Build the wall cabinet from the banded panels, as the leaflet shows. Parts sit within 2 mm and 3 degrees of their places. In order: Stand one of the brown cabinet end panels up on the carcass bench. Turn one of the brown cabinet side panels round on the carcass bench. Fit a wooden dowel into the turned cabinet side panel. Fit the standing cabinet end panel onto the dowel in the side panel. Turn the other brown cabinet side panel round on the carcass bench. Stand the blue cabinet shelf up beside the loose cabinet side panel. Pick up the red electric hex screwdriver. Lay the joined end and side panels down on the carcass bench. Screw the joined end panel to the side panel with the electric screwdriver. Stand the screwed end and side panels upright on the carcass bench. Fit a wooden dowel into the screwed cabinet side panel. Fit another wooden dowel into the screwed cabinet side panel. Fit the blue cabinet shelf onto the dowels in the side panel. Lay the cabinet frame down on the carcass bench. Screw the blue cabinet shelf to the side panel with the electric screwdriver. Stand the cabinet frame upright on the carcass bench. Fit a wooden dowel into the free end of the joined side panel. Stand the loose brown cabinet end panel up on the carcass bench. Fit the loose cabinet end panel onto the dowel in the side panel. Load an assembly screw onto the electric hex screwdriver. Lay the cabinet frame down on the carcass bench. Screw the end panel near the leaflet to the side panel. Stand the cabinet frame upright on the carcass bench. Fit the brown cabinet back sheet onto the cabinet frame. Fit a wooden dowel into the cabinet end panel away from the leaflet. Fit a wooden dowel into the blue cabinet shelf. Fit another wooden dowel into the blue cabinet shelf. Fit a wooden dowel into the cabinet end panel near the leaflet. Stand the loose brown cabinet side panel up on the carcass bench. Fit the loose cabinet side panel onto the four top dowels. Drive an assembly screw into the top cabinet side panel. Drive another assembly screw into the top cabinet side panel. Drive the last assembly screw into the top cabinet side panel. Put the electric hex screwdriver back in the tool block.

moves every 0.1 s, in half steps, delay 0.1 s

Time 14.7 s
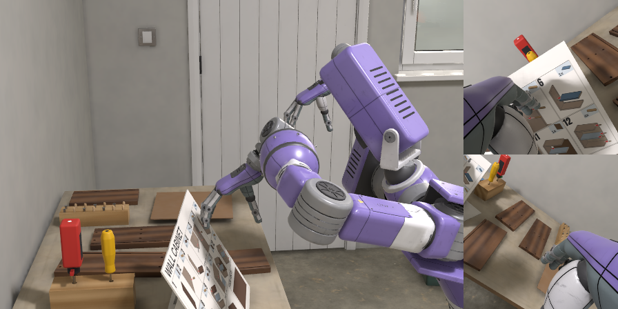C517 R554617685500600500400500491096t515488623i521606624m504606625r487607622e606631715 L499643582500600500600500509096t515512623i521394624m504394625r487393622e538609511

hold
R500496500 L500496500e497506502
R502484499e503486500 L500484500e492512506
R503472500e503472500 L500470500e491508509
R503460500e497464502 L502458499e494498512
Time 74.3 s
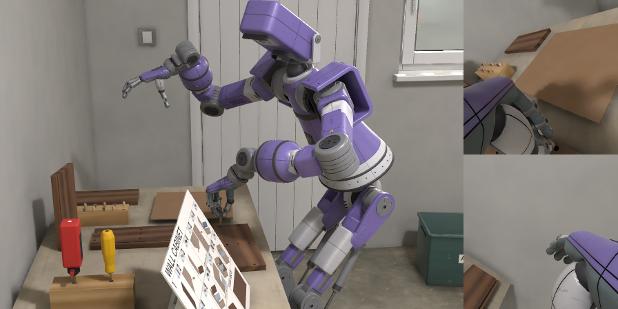C517 R425619785475597498404475491096t515473614i521620615m504621616r487622612e482630838 L491685693497600502587504451000t515462624i524447625m506447625r490459561e565620628

L497510500495500491500
L497510500496500493500
L499510501497500494500
L499510501
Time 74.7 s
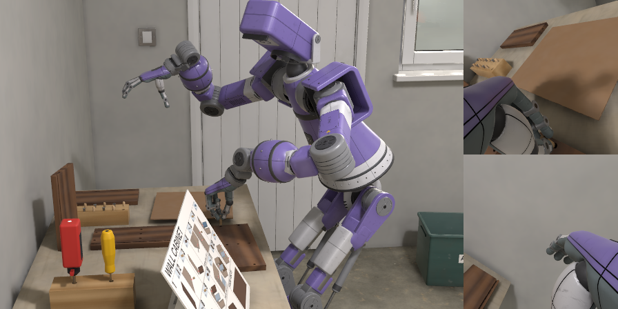C517 R425619785475597498404475491096t515473614i521620615m504621616r487622612e482630838 L490687693501600500587499451000t515462624i524447625m506447625r490459561e562621629

L500510500
hold
hold
hold
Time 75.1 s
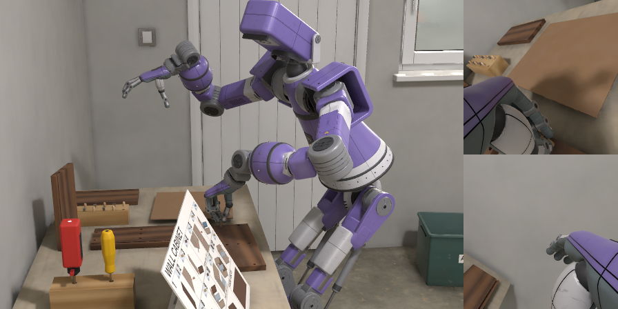C517 R425619785475597498404475491096t515473614i521620615m504621616r487622612e482630838 L490689693503600499587497451000t515462624i524447625m506447625r490459561e561622629

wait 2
L500504500
L500506500
hold
L500504500
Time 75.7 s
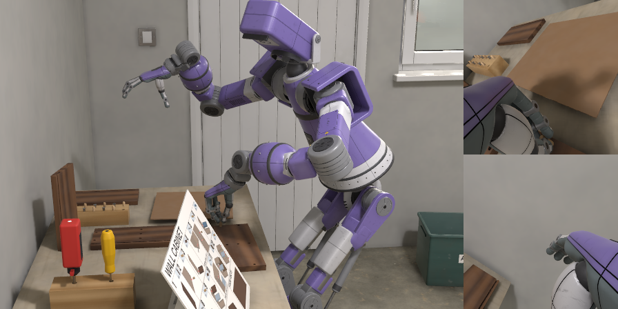C517 R425619785475597498404475491096t515473614i521620615m504621616r487622612e482630838 L490689693502600499587497451000t515462624i524447625m506448624r490459561e561622629

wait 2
Li500501500r500500499
Lt500499499i500499500m500498500r500500501
Lt500503500i500495500m500494501r500501503
Lt500506500i501492500m500491501r500501505
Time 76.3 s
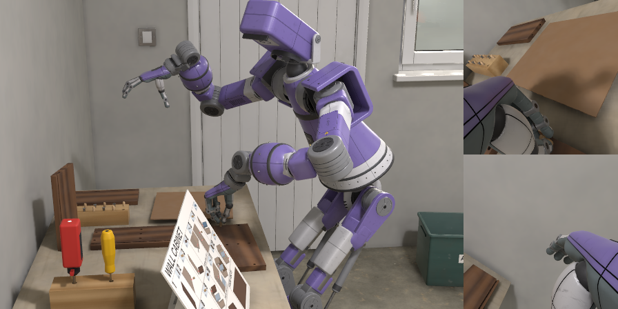C517 R425619785475597498404475491096t515473614i521620615m504621616r487622612e482630838 L490689693503600499587497451000t515462624i524447625m506447624r490459562e561622629

Lt500506501i500493500m500492501
Lm500496500
Lt500501500
hold
hold
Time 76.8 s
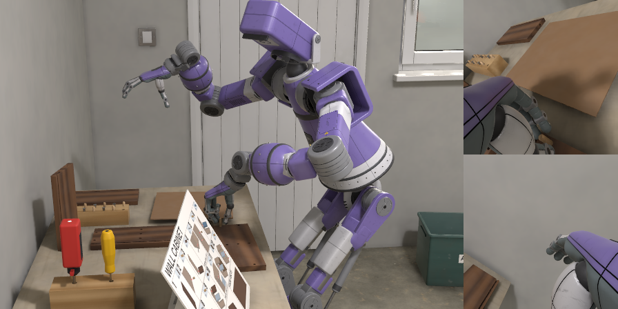C517 R425619785475597498404475491096t515473614i521620615m504621616r487622612e482630838 L490689693503600499587497451014t515468624i524439625m506438625r490460566e561622629

hold
L500482500
L496468501
L485476508
L479494513
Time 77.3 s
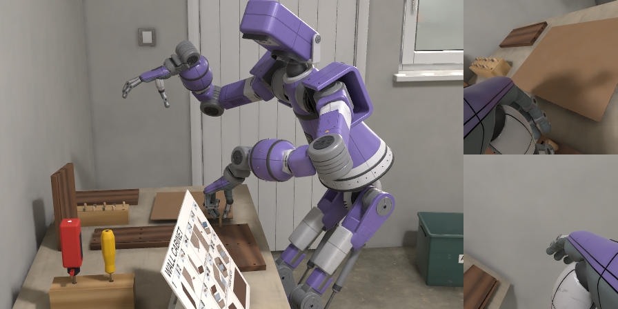C517 R425619785475597498404475491096t515473614i521620615m504621616r487622612e482630838 L489685693502600499587498451014t515468624i524439625m506438625r490460566e561621629

L485508511
L496518504
L499522501e496504501
L500524500
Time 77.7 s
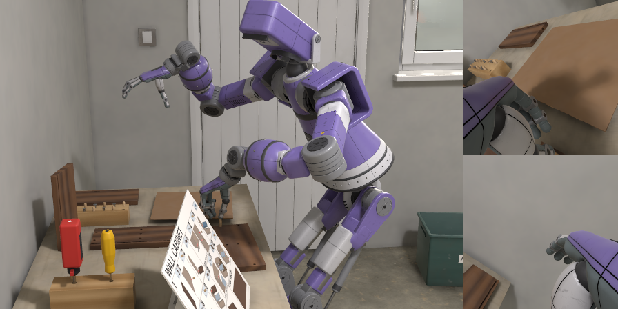C517 R425619785475597498404475491096t515473614i521620615m504621616r487622612e482630838 L487687695502600499587498451015t515468624i524439625m506438625r490460566e557622630

L501520499
L501518499
Lt501499501
hold
Lt501498501
hold
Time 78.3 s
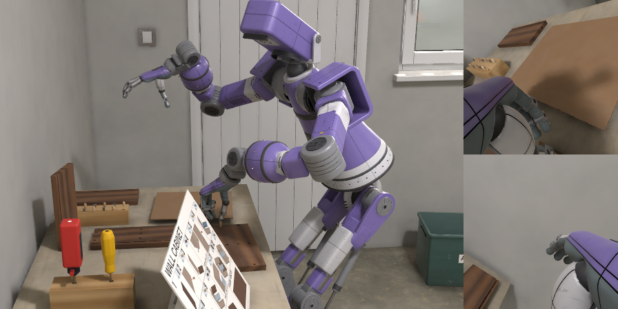C517 R425619785475597498404474491096t515473614i521620615m504621616r487622612e482630838 L487688695503600499587497451015t514469625i524439625m506438625r490460566e556622630

L503518497
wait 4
Lt502498499
hold
hold
L501518499t502498500
L501514499
L501500499
L500482500
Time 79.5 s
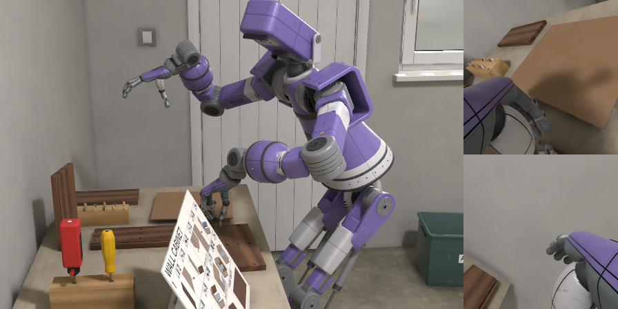C517 R425619785475597498404474491096t515473614i521620615m504621616r487622612e482630838 L487688695503600499587497451014t515467624i524439625m506438625r490460566e557622630

L499462501
L500450500t500501500
L500456500t499502500
L499470499
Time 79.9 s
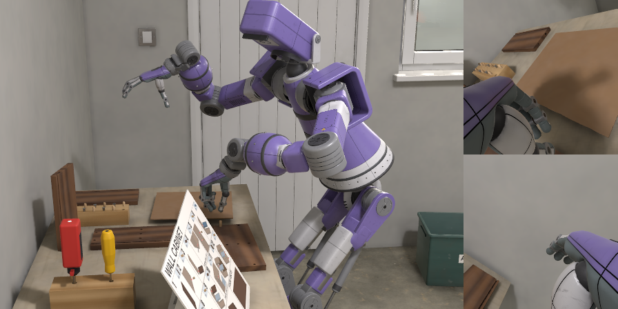C517 R425619785475597498404475491096t515473614i521620615m504621616r487622612e482630838 L487680695502600499587497451013t516467624i524439625m506438625r490460566e557619629

L499482501
hold
L500500500
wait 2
Lt499504501i500493502m500498501r500500501
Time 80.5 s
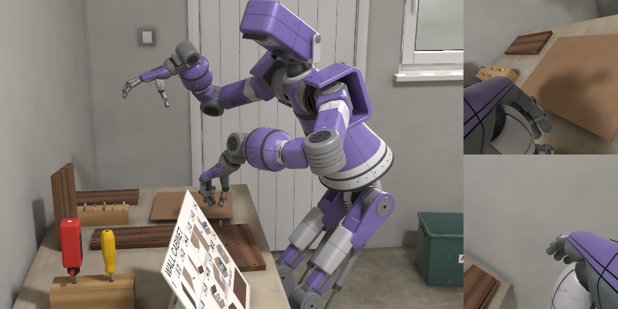C517 R425619785475597498404475491096t515473614i521620615m504621616r487622612e482630838 L487676695502600499587497451014t515468624i524439625m506438625r490460566e557618629

Lt499518503i500479504m500486503r500502514
Lt499533502i499465501m499471503r498492537
Lt500537498i497465497m498467501r497456552
Lt501527496m498471497r496439540
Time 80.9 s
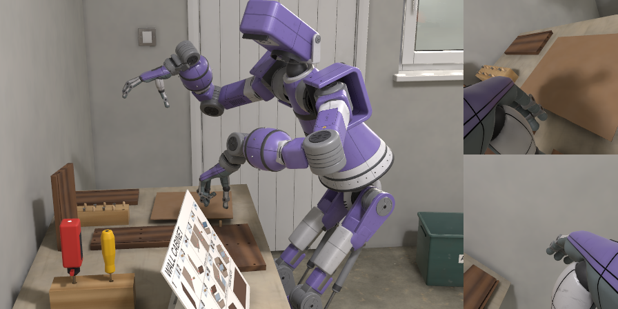C517 R425619785475597498404475491096t515473614i521620615m504621616r487622612e482630838 L487676695503600499587497451064t514492627i523410628m506417629r489458595e557618629

Lm498482497r498450516
Lr501473500
Li500497499m500497499r501488498
L500498500t500498501i500502501m500502500r501499498
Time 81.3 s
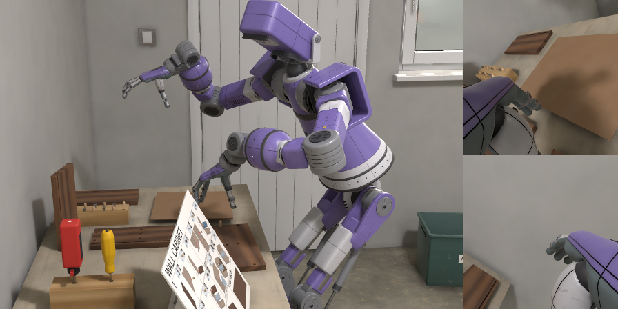C517 R425619785475597498404475491096t515473614i521620615m504621616r487622612e482630838 L487676695503600499587497451096t515512623i521397625m504394626r487398623e557618629

L500480500t500492502i500508501m500509500r500508499
L500458500t500489501i500512501m500512500r500511500
L500434500t500487501i500511500m500511500r500512500e494464497
L500416500i500509499m500512500r500512500
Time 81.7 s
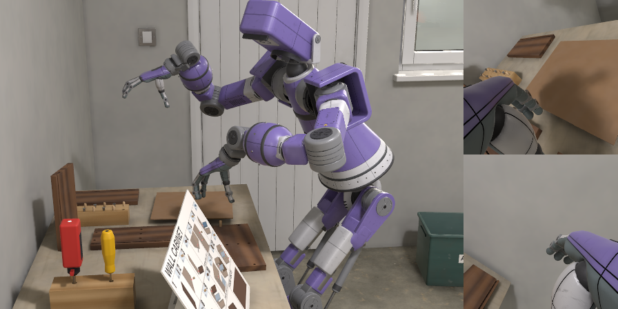C517 R425619785475597498404475491096t515473614i521620615m504621616r487622612e482630838 L487670695503600499587497451084t515504625i521407626m504404625r487405622e557616628

L499404501i500509500m500512500r500511500
L499404501t500497498i500510500m500512500r500511500
L500406500t500493499i500504500m500506500r500505500
L500416500t500490500i500504500m500505500r500504500
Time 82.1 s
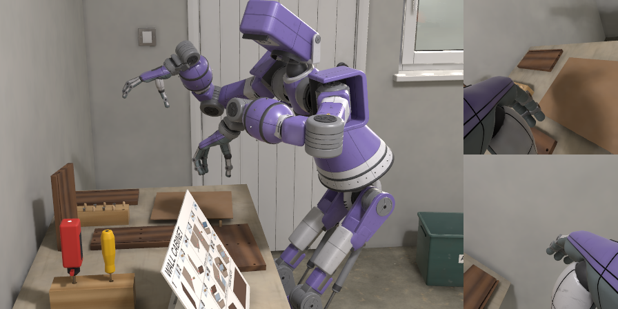C517 R425619785475597498404475491096t515473614i521620615m504621616r487622612e482630838 L487649695502600499587498451061t515495625i521419626m504418626r487420622e556607627

L499436501t500499500i500501500m500501500r500502500
L499458501t500488499i500510499m500506499
L500482500t500499500i500502500m500502500
L499494499t500496500i500501500
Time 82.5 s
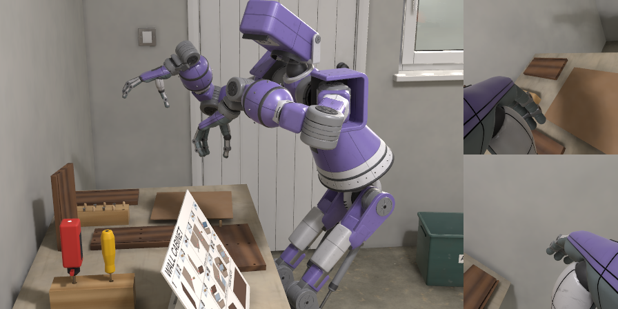C517 R425619785475597498404475491096t515473614i521620615m504621616r487622612e482630838 L487637695502600499587497450046t515485624i521425625m504423625r487422622e555601628

hold
Lt500498500
B500500499
B502502492
B506505479
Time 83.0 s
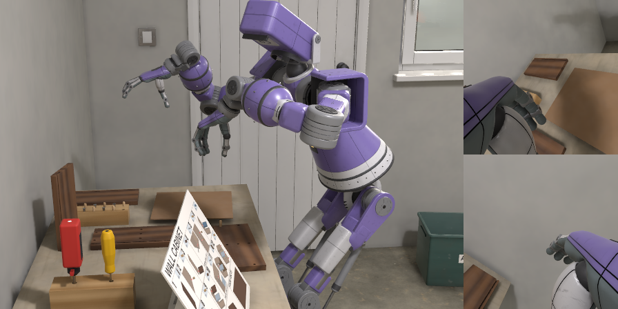C517 R425619785475597498404475491096t515473614i521620615m504621616r487622612e482630839 L486636695502600499587497450045t515484624i521424626m504423625r487422622e554601628

B510508465
L499502499 B513510451
B516512441
B519514434
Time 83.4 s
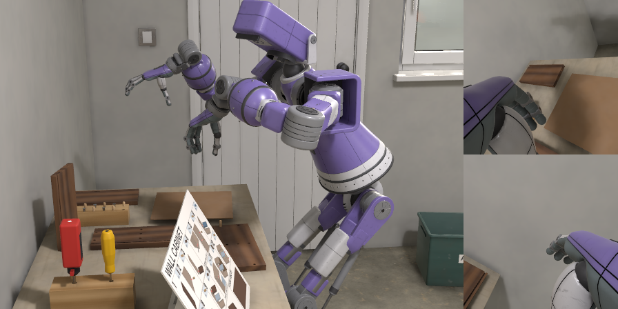C517 R426619796474597500403474501096t515473614i521620615m504621616r487622612e488630843 L478636700502600499581497442045t515483624i521424626m504423625r487422622e539601626

B520515429
B519515430
B519514433
B517513439
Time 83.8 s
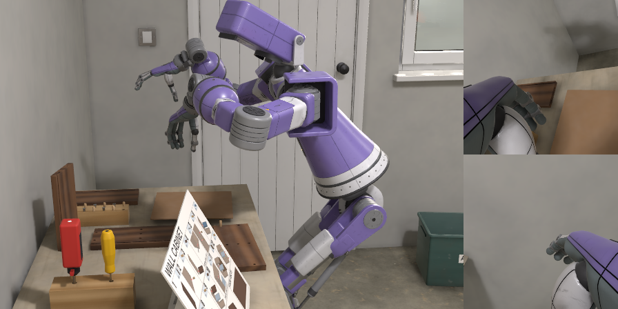C517 R431619817475597506406475521096t515473614i521620615m504621616r487622612e503630850 L463637713502600498567497426045t515483624i521424626m504423625r487422622e506601627

B515511447
B511509459
B507506473
B503502488
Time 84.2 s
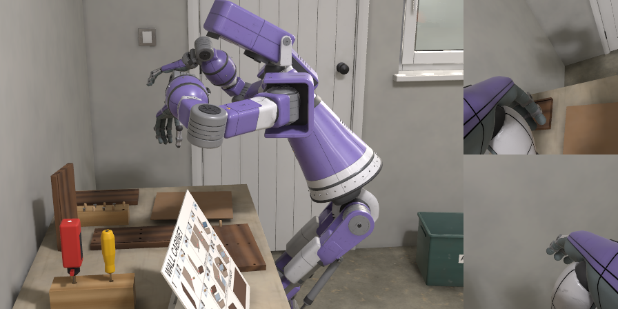C517 R439619833476597510410475537096t515473614i521620615m504621616r487622612e515630854 L452637725502600498554497416045t515483624i521423626m504423625r487422622e482601633

hold
hold
hold
hold
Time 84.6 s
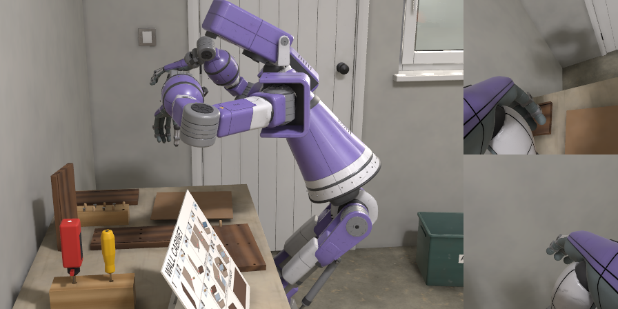C517 R440619835477597510411475538096t515473614i521620615m504621616r487622612e516630854 L452636727502600498553497415045t515483624i521423626m504423625r487422622e479601634

hold
hold
L483498488500496500500
L465494473500490500500
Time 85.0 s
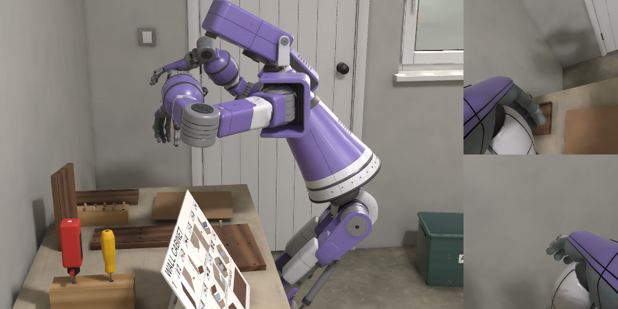C517 R440619835477597510411475538096t515473614i521620615m504621616r487622612e516630854 L451636726502600498553497415045t515483624i521423626m504423625r487422622e479601634

L445492457500484500500
L429490448499478502500
L421488441499476502500
L420488438501476503500
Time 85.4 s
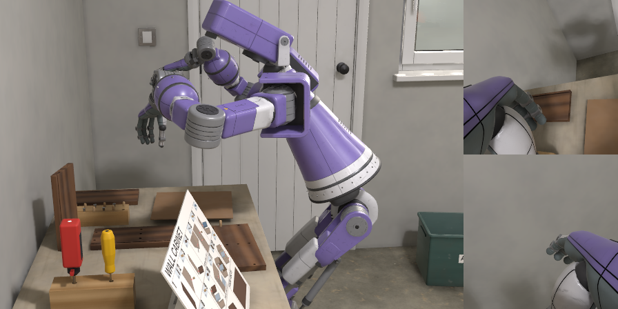C517 R440619835477597510411475538096t515473614i521620615m504621616r487622612e516630854 L438635716502600498564498423045t515483624i521423626m504423625r487422622e482601632

L420488438501476503500
L418488437499476502500
L417488439500476500500e494494504
L419488440499476502500e491490507
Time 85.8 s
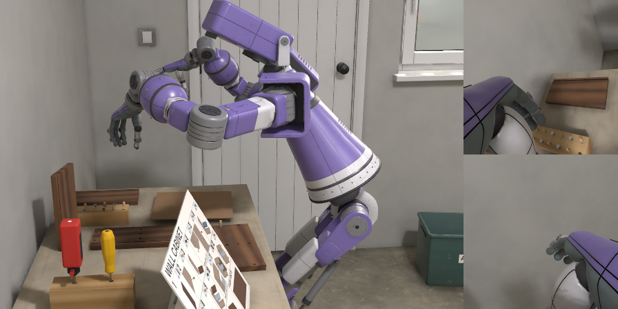C517 R440619835477597510411475538096t515473614i521620615m504621616r487622612e516630854 L420632703502600499577498436045t515483624i521423626m504423625r487422622e483601631

L418488437499476502500e488492511
L420488438499476502500
L419488440499474502500
L419488440499476502500
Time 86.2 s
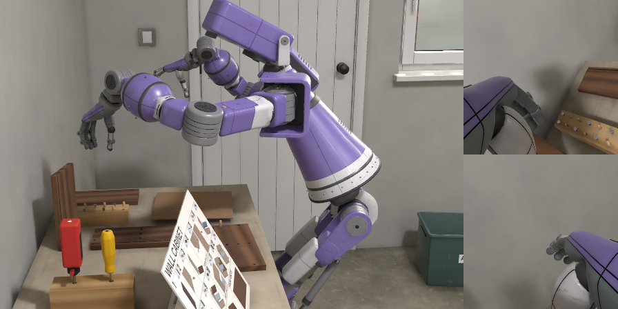C517 R440619835477597510411475538096t515473614i521620615m504621616r487622612e516630854 L402629689502600500587499451045t515483624i521423626m504423625r487422622e481600633

L417486439499476504500
L419490440499476504500
L431506448499478502500
L442524459499482502500
